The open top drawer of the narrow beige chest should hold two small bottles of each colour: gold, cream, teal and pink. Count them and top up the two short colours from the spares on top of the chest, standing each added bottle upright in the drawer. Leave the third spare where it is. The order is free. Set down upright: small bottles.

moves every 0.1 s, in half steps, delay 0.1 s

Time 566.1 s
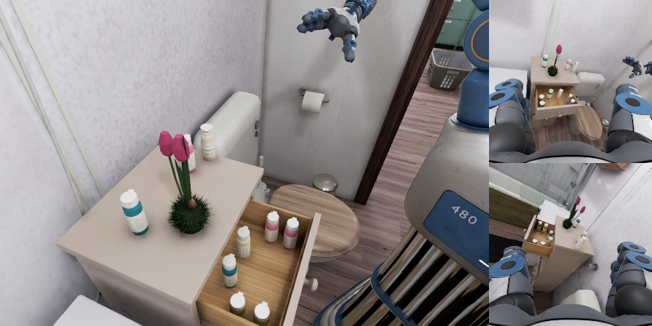C540 R554557441442522421422457545115t500428616i515570617m485570617e598480444 L560541277432521570559460570115t500572616i515429617m485429617e644476269

hold
R494502495501504496500t500505500i500494500m500494500
R481508486502508491500t500511500i500488500m500488500
R466514475504514485500t500511500
R454520468503522480500t500510499i500490499m500490499
R448522463505524476500t500510499i500490499m500490499
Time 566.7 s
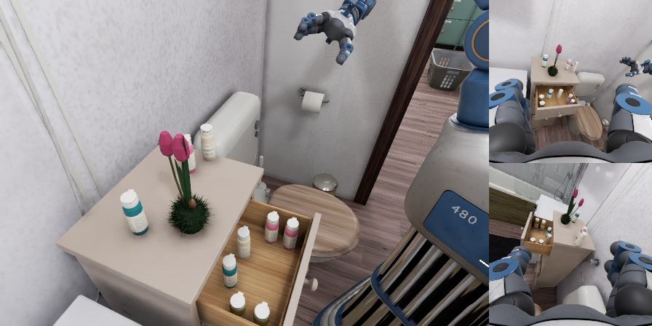C540 R547561436437530428423465553097t500439616i515559618m485559618e598478440 L560541277432521570559460570115t500572616i515429617m485429617e644476269

R444522461506526475500t500511500i500489500m500489500
R444522461505526474500t500511500i500488500m500488500
R446524459505526474500t500512500i500488500m500488500
R444524461506526475500t500511500i500488500m500488500
R444524461506526475500t500511500i500490500m500490500
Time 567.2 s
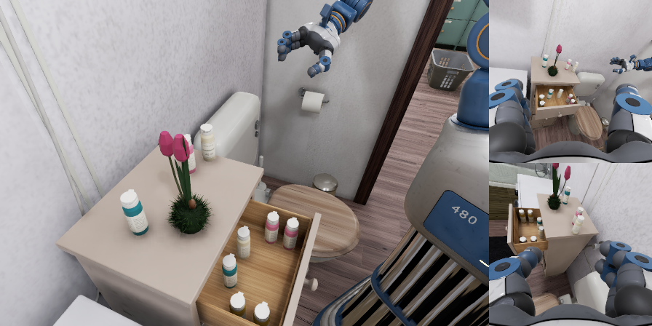C540 R533567426432547444430479568070t500453616i515545617m485545617e597473433 L560541277432521570559460570115t500572616i515429617m485429617e644476269

R444522461506526475500t500505499i500495499m500495499
R444522461505526474500t500502500i500498500m500498500
R444524461505526474500t500503500i500498500m500498500
R444524461506526475500t500509498i500493499m500493499
R444524461506526475500t500502500i500498500m500498500
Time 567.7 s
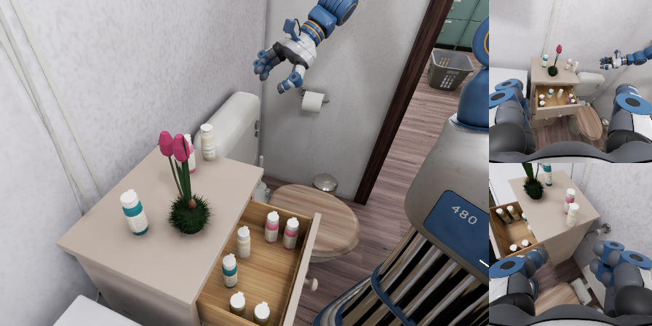C540 R515574414435567465447492584053t500462616i515537617m485537617e592472426 L560541277432521570559460570115t500572616i515429617m485429617e644476269

R444522461506526475500t500505499i500496499m500496499
R454518468504520478500t500498501i500501501m500501501
R468512479502514487500
R480508487503510490500
R482508487502508491500i500501500m500501500
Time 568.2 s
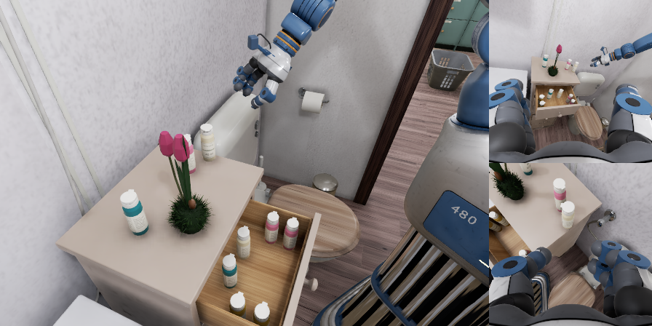C540 R504578407442578477460498592050t500463616i515536618m485536618e585475425 L560541277432521570559460570115t500572616i515429617m485429617e644476269

R480508487500510493500e478508483
R480508487502510491500e472498454
R478508483503510490500e468494433
R476508482503512490500e465498424
R476510482501512488500e466502422
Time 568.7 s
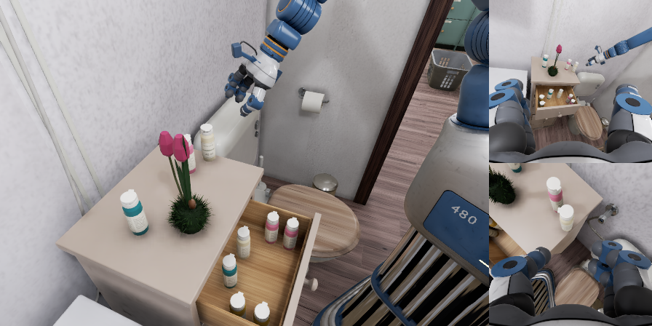C540 R498581403448584483468499595051t500463616i515536617m485536617e578476417 L560541277432521570559460570115t500572616i515429617m485429617e644476269

R475510484502512487500e468508423
R467514478504516485500e463518412
R456518469504520481500
R454518468504520481500
R463512472505518484500
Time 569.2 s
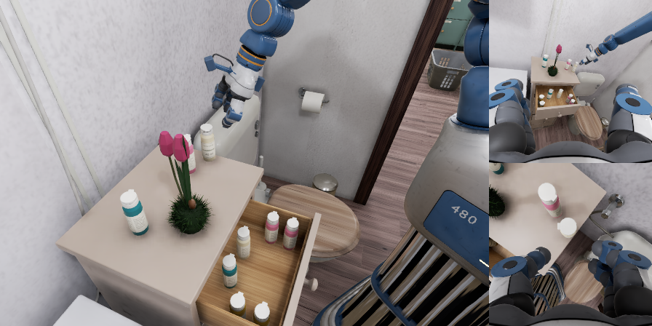C540 R487585395461592493484500599051t500463616i515536617m485536617e564483387 L560541277432521570559460570115t500572616i515429617m485429617e644476269

R478506486503512490500
R492502497
hold
hold
hold
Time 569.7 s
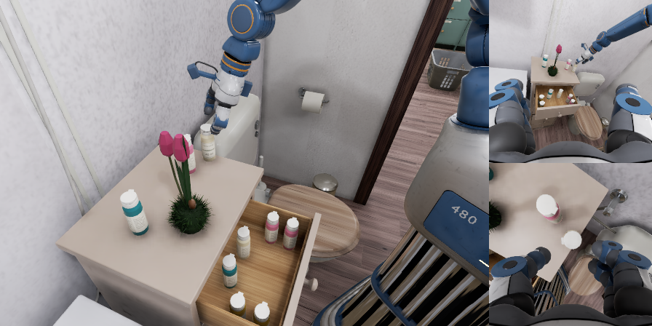C540 R485586394465593496489500599051t500463616i515536617m485536617e562487380 L560541277432521570559460570115t500572616i515429617m485429617e644476269

R496512499
R492526501
R489538502
R486542499t500503500i500497500m500497500
R486540499t500505500i500495500m500495500
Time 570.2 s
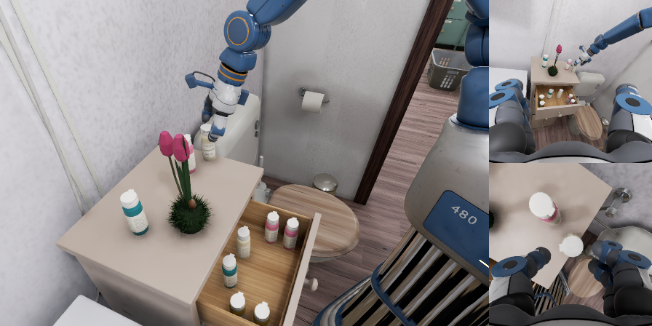C540 R482593394465594496489500599051t500463616i515536617m485536617e559490380 L560541277432521570559460570115t500572616i515429617m485429617e644476269

R488532499499502502500t500505500
R491520498t500505500i500495500m500495500
R497512500500500500500t500505500i500495500m500495500
R498506499t500503500i500497500m500497500
Rt500505498i500496499m500496499
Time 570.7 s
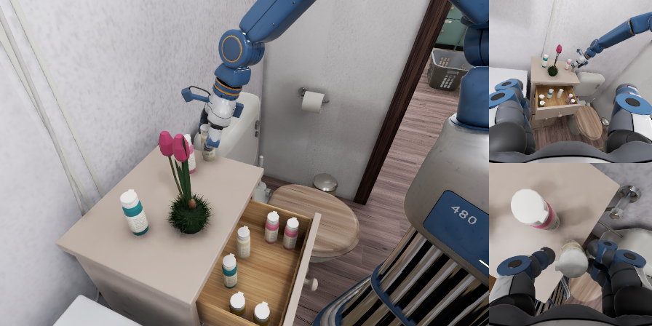C540 R480600393465593496489500599039t500469616i515530617m485530617e555496381 L560541277432521570559460570115t500572616i515429617m485429617e644476269

Rt500502500i500498500m500498500
Rt500504499i500497499m500497499
Rt500507497i500494498m500494498
Rt500501500i500499500m500499500
Rt500503501i500497501m500497501
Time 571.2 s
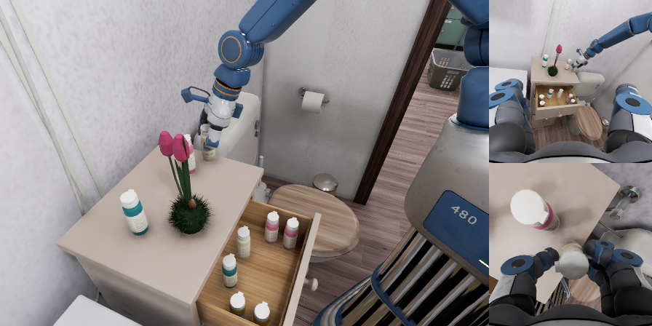C540 R480600393464593496489500599028t500475614i515526616m485525616e554497381 L560541277432521570559460570115t500572616i515429617m485429617e644476269

Rt500497502i500502501m500498501
Rm500496501
Rm500495500
Rm500495500
Rm500494500
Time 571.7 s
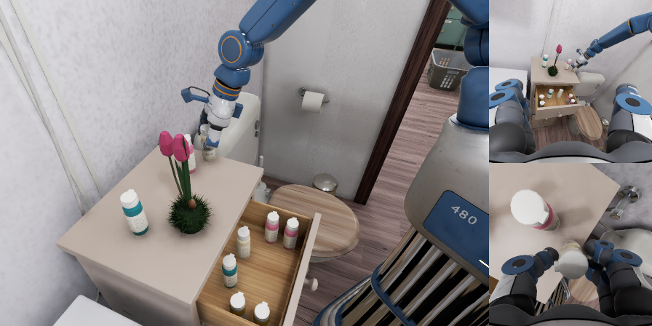C540 R480600393464593496489500599029t500473616i515527617m485522618e554497381 L560541277432521570559460570115t500572616i515429617m485429617e644476269

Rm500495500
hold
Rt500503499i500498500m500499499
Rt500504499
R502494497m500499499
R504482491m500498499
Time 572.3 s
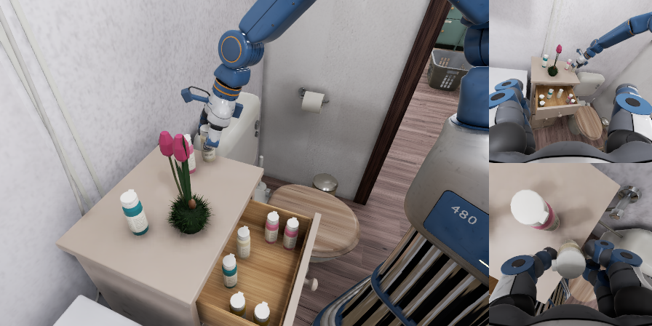C540 R480600393465593496489500599027t500473616i515526617m485520618e555497381 L560541277432521570559460570115t500572616i515429617m485429617e644476269

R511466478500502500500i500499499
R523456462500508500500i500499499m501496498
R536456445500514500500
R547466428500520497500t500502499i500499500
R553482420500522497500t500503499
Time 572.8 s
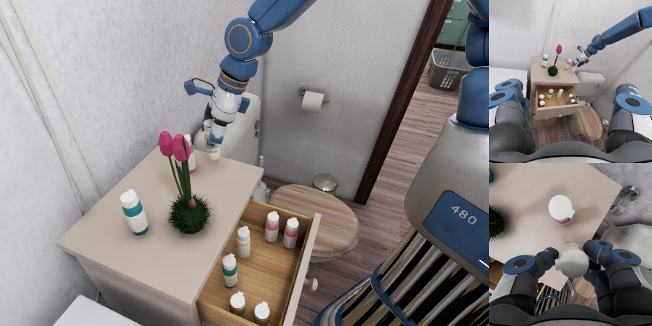C540 R485590383464593498497500600026t500474616i515525617m484520618e564488369 L560541277432521570559460570115t500572616i515429617m485429617e644476269

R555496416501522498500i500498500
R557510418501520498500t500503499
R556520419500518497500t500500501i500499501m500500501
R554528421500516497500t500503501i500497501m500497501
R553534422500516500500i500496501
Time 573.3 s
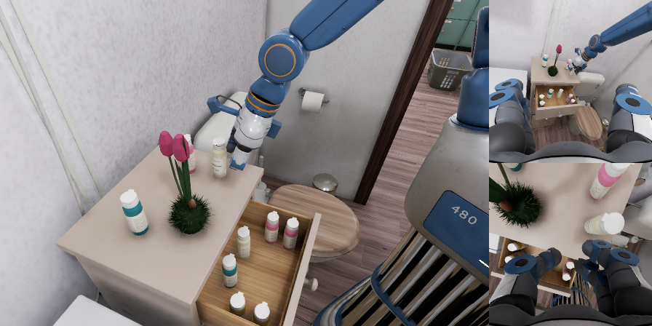C540 R499591362466594505514500599020t500477615i515524617m485517616e574488351 L560541277432521570559460570115t500572616i515429617m485429617e644476269

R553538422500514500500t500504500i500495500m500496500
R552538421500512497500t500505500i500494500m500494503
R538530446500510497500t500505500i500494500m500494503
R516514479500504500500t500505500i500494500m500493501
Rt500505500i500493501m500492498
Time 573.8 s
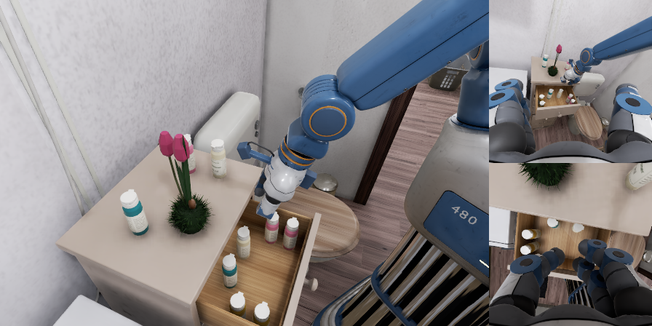C540 R512600342468594509527500596012t500482616i515518618m485513621e585496333 L560541277432521570559460570115t500572616i515429617m485429617e644476269

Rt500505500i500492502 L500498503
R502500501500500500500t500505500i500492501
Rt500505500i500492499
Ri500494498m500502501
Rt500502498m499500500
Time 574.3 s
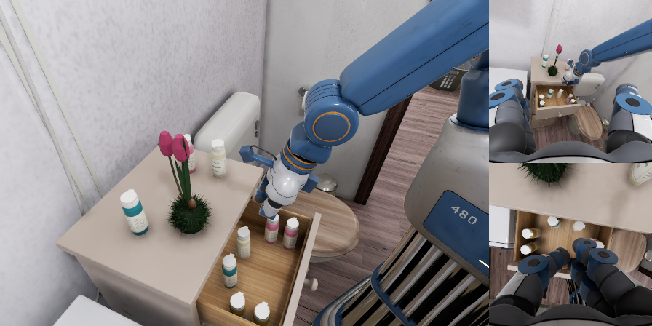C540 R512601342468594509527500596000t500489616i515509620m485506619e585496332 L560541277432521570559460570115t500572616i515429617m485429617e644476269

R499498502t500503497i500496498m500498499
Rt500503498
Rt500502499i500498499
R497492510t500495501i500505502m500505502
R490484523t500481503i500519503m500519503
